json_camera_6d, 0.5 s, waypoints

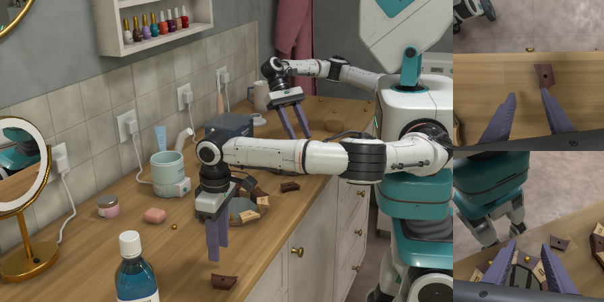R 242 -47 1562, 34 91 -23, -88 23 -42, 47. L -19 228 1115, 3 90 43, -35 41 -84, 46. Base. Camera 715, -5 -92 -39
{"right": {"position": [0.242, -0.047, 1.562], "rotation": [0.326, -0.344, -0.880, -0.881, 0.226, -0.415], "gripper": 0.047}, "left": {"position": [-0.019, 0.228, 1.115], "rotation": [0.935, 0.123, -0.332, -0.352, 0.408, -0.842], "gripper": 0.046}, "base": [0.000, 0.000, 0.000]}

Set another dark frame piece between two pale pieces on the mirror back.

{"right": {"position": [0.242, -0.046, 1.562], "rotation": [0.326, -0.343, -0.881, -0.881, 0.227, -0.415], "gripper": 0.047}, "left": {"position": [-0.011, 0.258, 1.079], "rotation": [0.968, 0.054, -0.246, -0.247, 0.387, -0.889], "gripper": 0.046}, "base": [0.000, 0.000, 0.000]}
